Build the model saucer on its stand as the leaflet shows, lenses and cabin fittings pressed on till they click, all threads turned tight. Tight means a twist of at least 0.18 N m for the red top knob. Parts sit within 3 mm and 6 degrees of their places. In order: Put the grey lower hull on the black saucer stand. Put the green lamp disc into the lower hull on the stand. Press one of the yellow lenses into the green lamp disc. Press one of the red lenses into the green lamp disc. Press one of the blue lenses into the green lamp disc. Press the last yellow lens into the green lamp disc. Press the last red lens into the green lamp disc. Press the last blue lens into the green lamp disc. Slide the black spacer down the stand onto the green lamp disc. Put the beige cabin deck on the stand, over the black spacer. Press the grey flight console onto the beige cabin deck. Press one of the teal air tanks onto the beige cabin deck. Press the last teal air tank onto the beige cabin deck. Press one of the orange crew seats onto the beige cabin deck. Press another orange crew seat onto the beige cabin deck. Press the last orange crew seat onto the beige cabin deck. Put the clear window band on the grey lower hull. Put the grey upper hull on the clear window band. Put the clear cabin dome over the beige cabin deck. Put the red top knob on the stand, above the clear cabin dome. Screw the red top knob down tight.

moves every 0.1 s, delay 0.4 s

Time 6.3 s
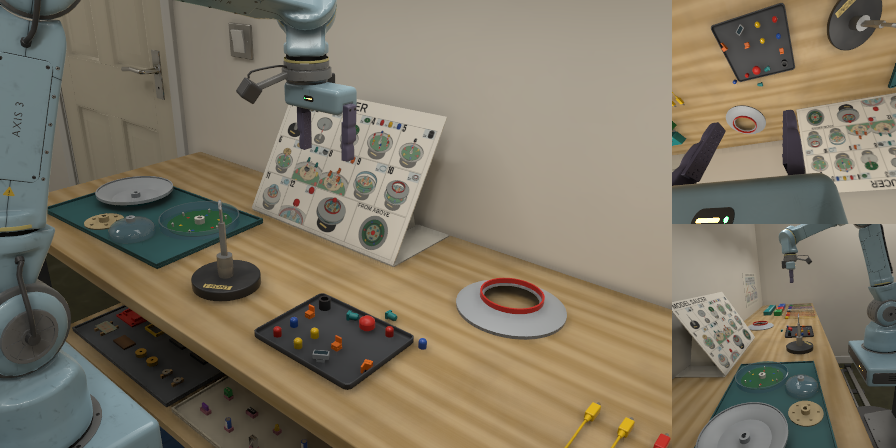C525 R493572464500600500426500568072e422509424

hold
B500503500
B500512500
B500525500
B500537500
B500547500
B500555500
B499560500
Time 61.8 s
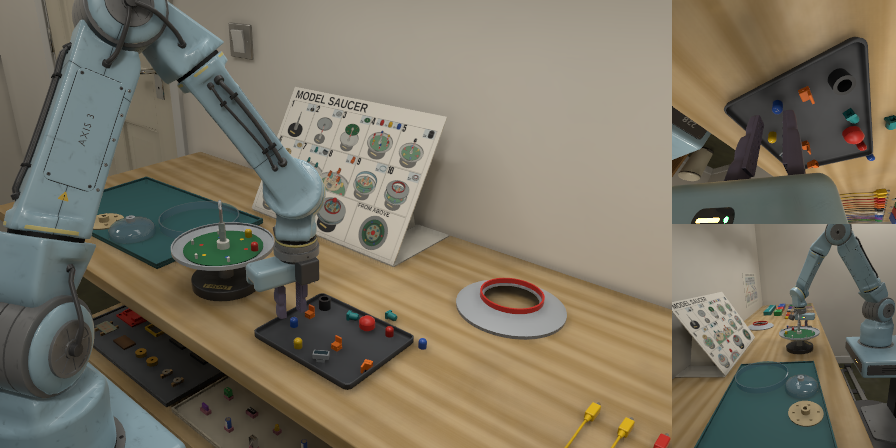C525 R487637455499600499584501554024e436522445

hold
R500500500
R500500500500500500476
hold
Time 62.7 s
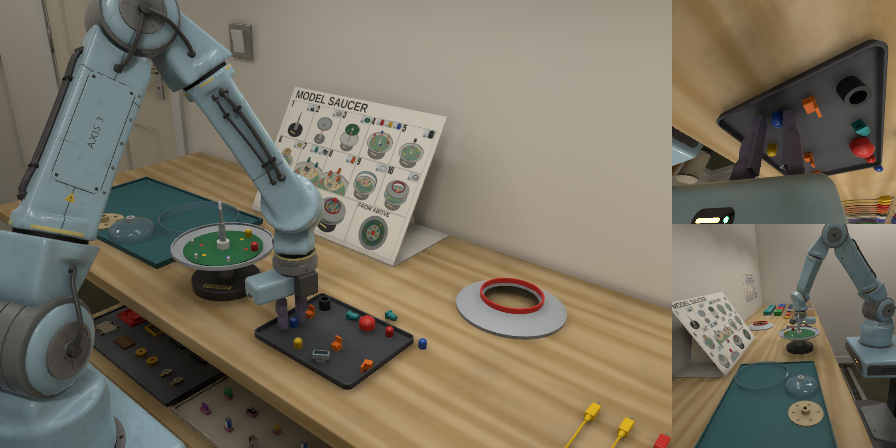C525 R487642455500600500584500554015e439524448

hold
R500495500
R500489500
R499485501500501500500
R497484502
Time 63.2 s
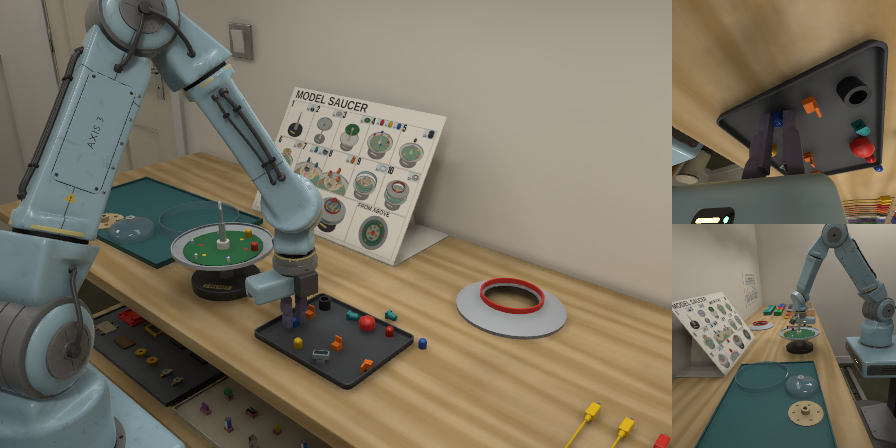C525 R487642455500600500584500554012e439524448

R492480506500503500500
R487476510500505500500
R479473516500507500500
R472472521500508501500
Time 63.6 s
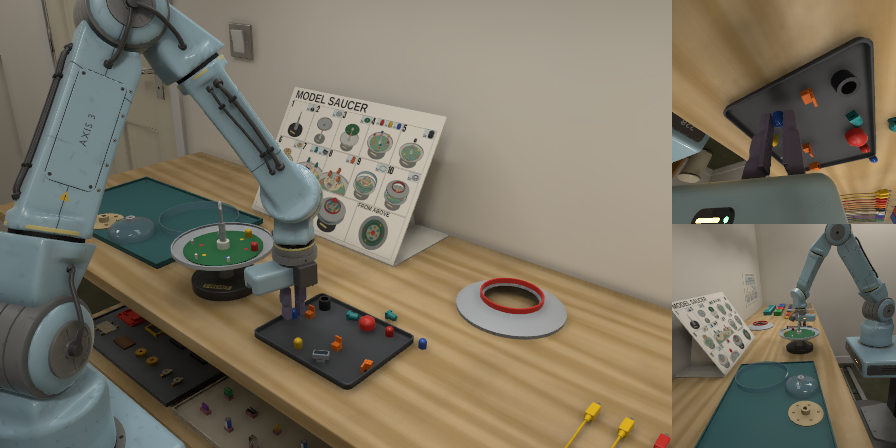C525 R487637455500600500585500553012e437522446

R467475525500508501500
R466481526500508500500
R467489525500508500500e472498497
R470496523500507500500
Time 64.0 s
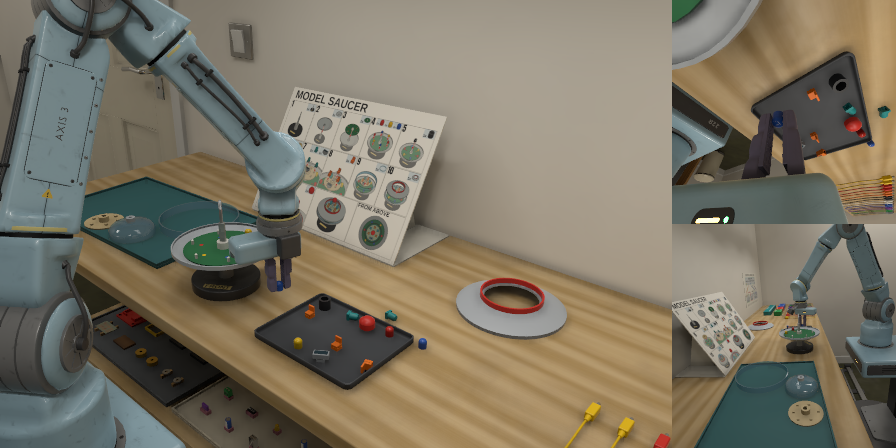C525 R479626461500600500589500546012e427518441

R478502518500506500500
R485504511500504500500
R491504506
R495503504500501500500
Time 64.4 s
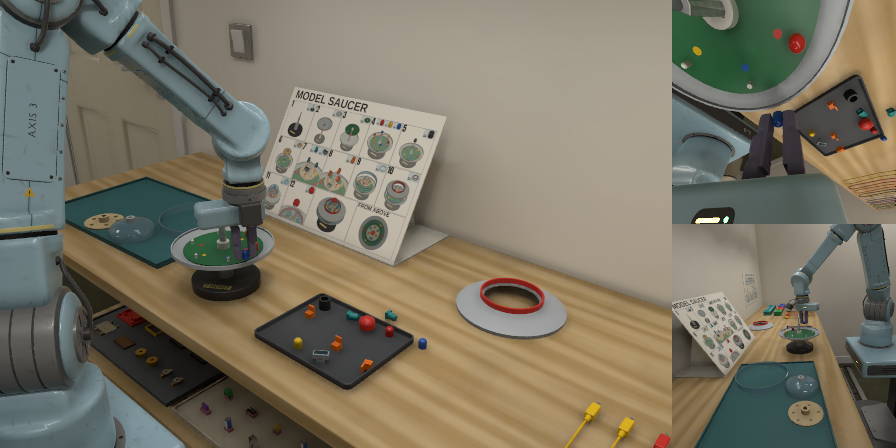C525 R465619471500600500594500535012e414515437

hold
hold
hold
hold
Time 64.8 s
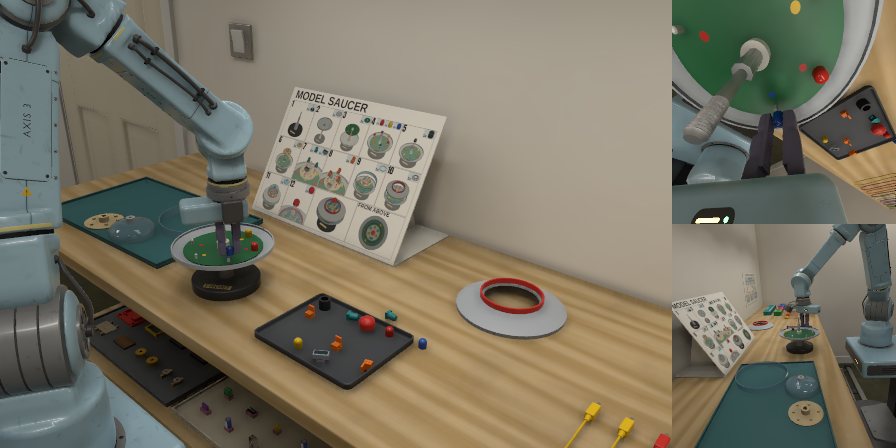C525 R459620476500600499595500530012e409516439

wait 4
R499501499
R498503499
R499505500
R500505500
R500505500
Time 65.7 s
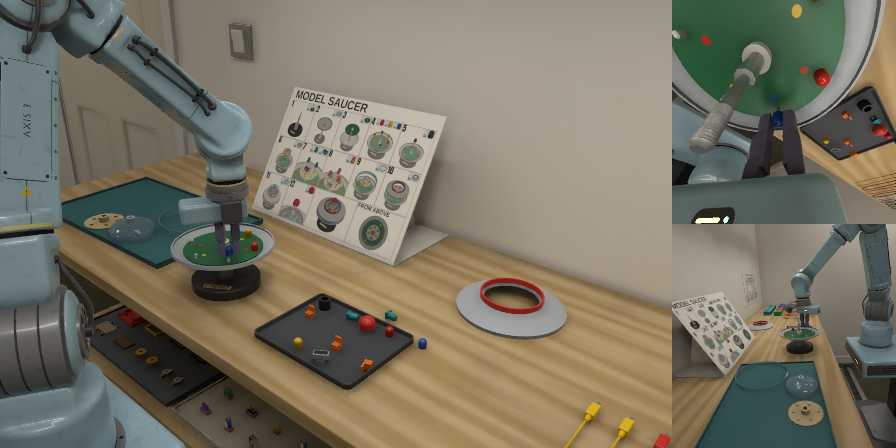C525 R459620476500600499596500530012e408516440

R500504500
R500504500
R500504499
hold
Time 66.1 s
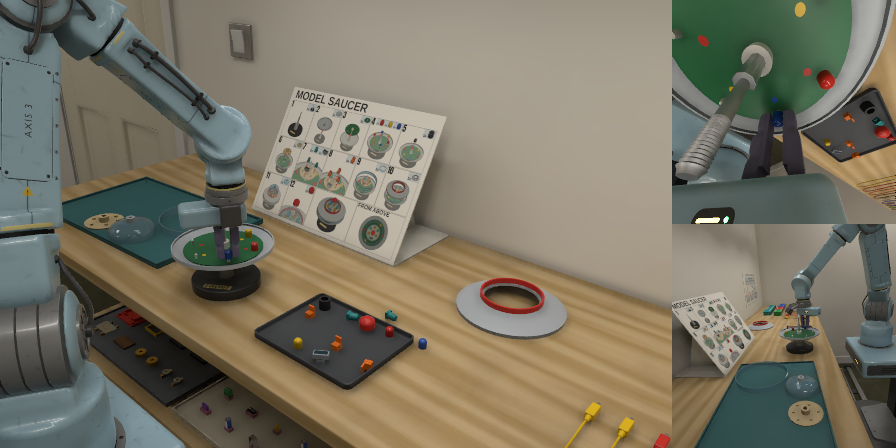C525 R459622476500600499596500530012e408517441

R500501500
hold
hold
R500502500503500501500
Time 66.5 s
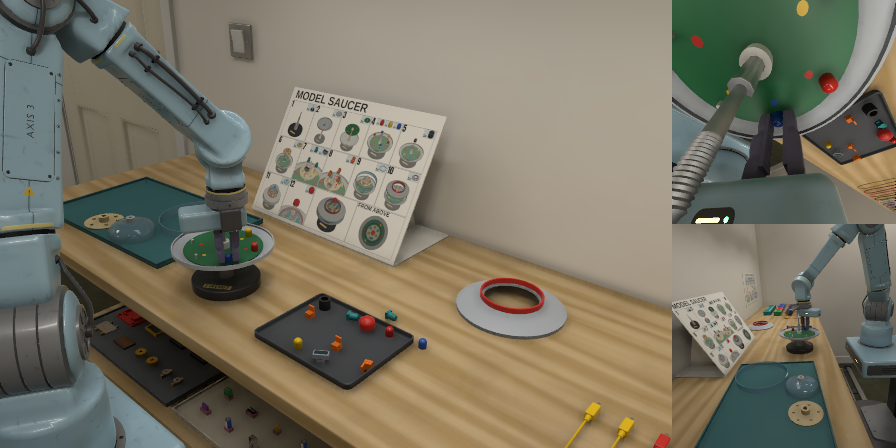C525 R459624476500600500596500530012e409517442

R500503500506500502500
R500504499505500502500
R500506499503500501500
R500507499
R499508499
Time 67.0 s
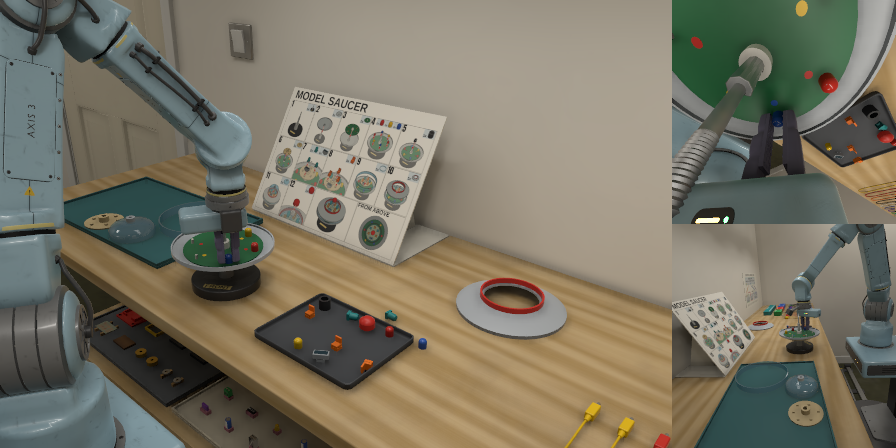C525 R459624476499600503596500530012e409517441

hold
hold
hold
R500502499497498499500
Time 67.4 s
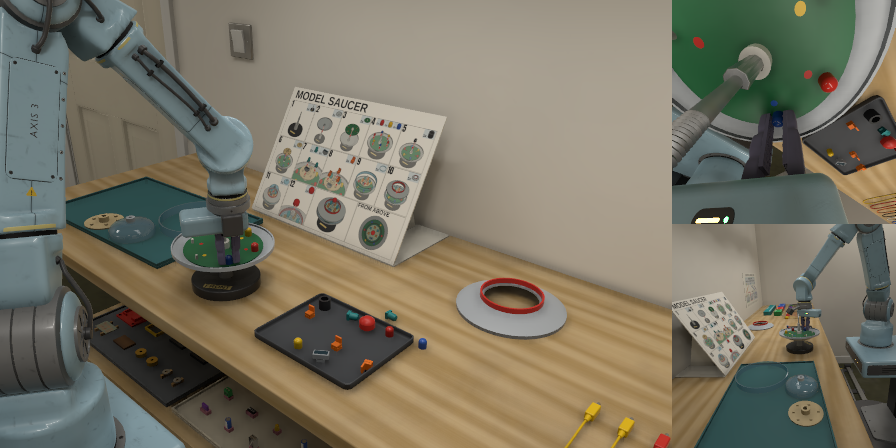C525 R459624476498600507596500530012e412516439

R501499500495497499500
R501498500495498498500
R500497500496500498510
R500498499497500499509
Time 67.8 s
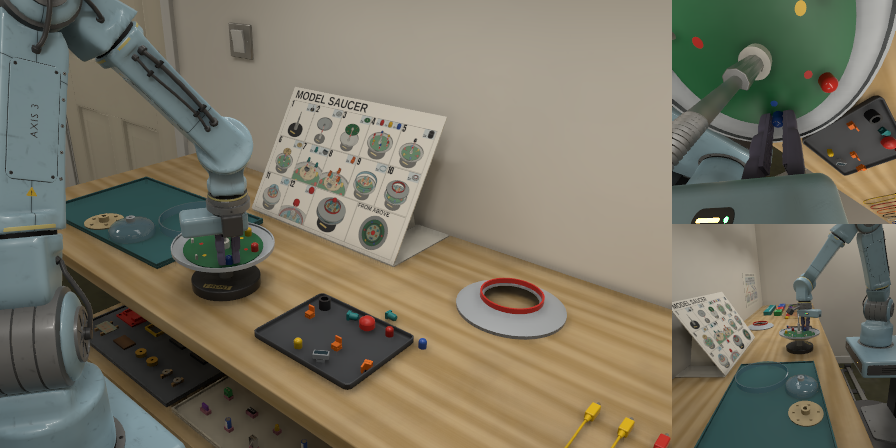C525 R459625476498600507595500530012e412516439

R500499500499500500500
R500500500
hold
hold
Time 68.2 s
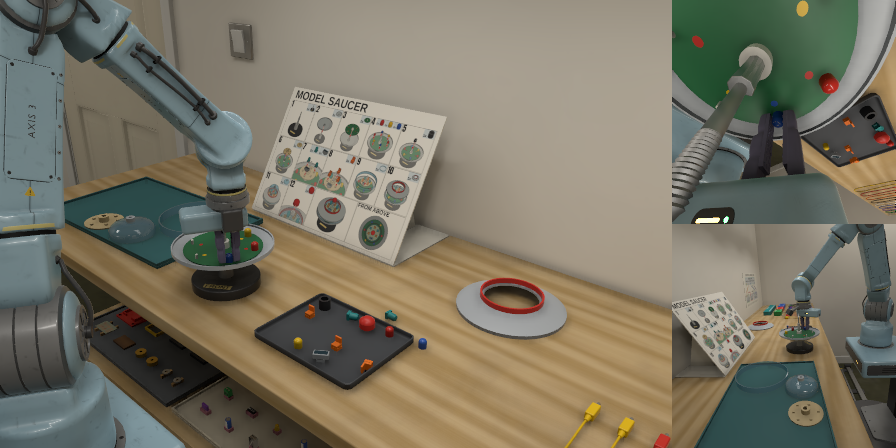C525 R459624476500600501595500532012e410517441

hold
hold
hold
hold
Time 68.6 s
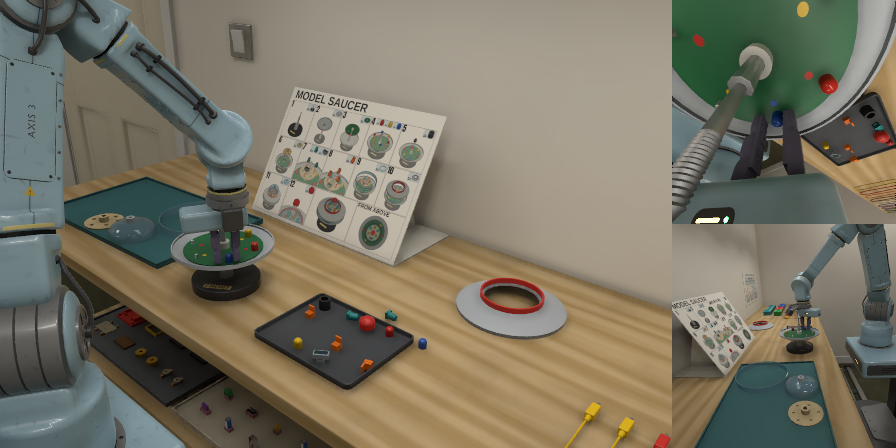C525 R459624476500600500595500532019e409517442

R501494500
R502488500
R501485500
R502486498500501500500
R506492493500503500500
R511499487500506500503
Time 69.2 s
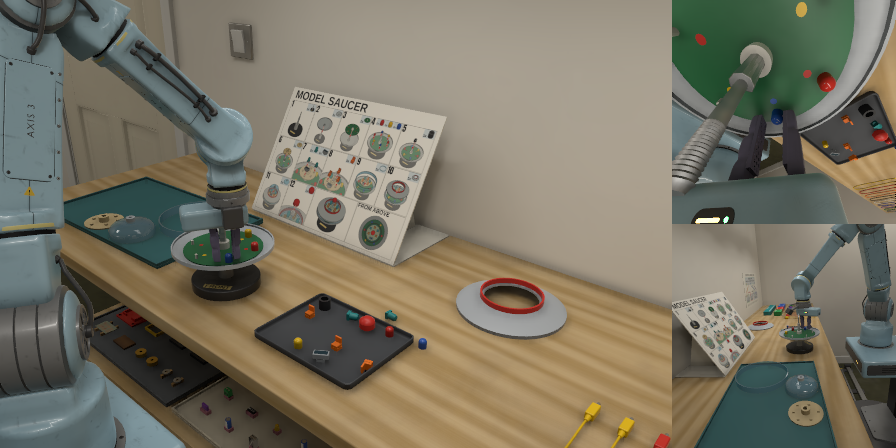C525 R459623476500600500595500532021e409517441

R520503478500510500500
R526506470500513500500
R531511464500515500500
R532515463500515500500
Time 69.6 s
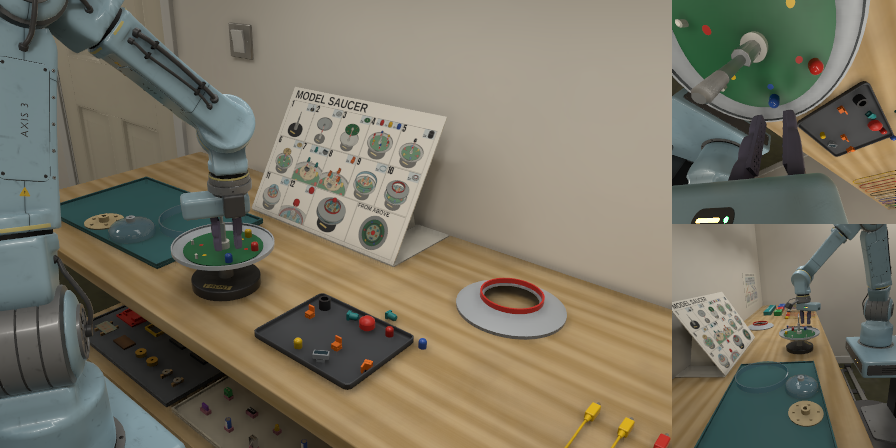C525 R461617474500600500596500529021e409515437

R531517463500515500500
R530518464500515500500
R528520467500515500500
R525520472500514500500
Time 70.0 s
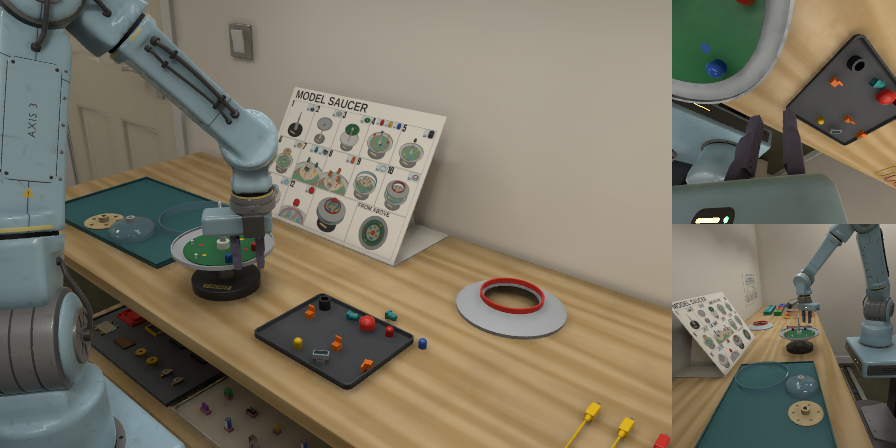C525 R473621461500600500600500510024e415515437

R518516480500510500500
R511511487500506500500
R506506492500504500500
R503503496
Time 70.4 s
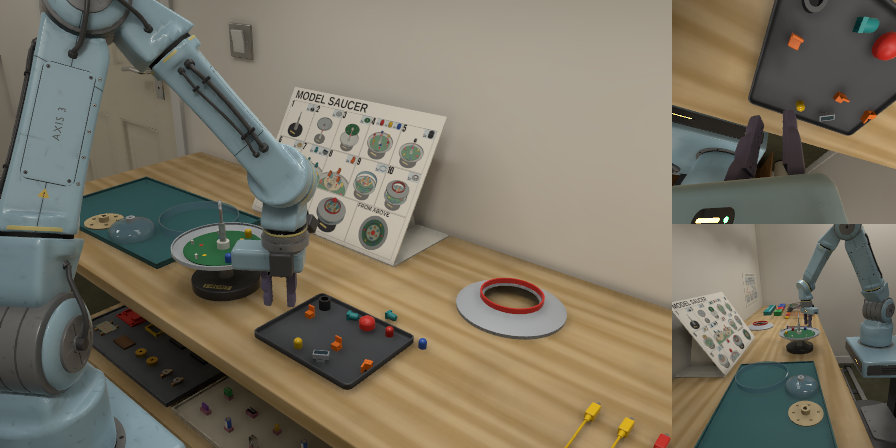C525 R485629446499600500599501487024e427518442

hold
R501500500
hold
R500500500
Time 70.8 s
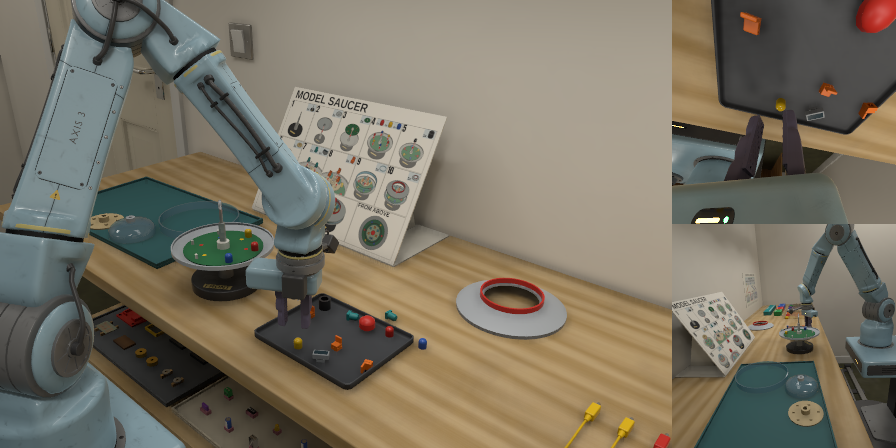C525 R490633441499600501598501479024e435522445

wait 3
R500506500
R500513500
R500517500499500500500
R500516500
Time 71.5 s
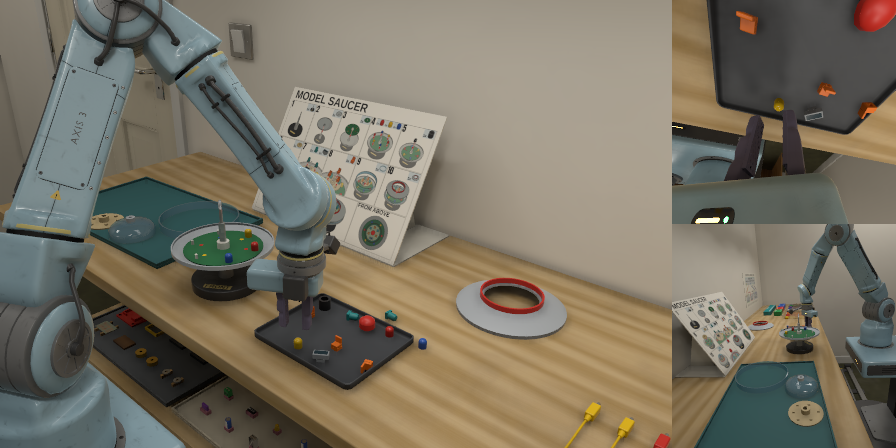C525 R490634440499600501598501478024e436522445

R499512500
R499507500
hold
hold
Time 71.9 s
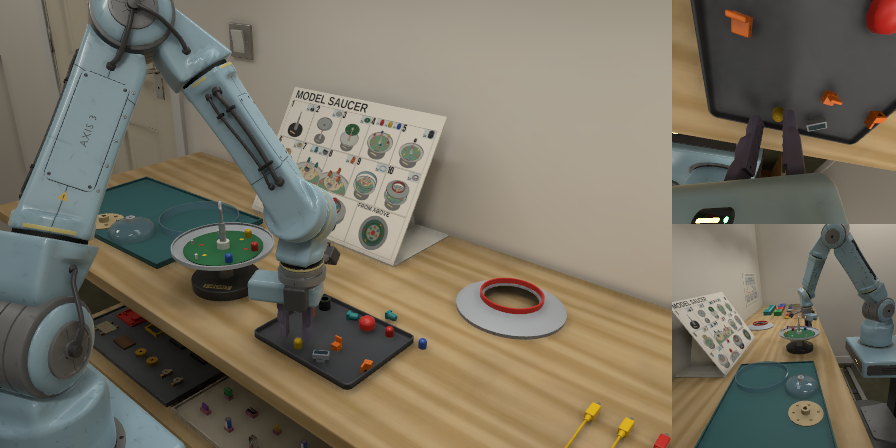C525 R490638440499600500598501478024e439524447

R499500500500500500476
hold
R500500500
hold
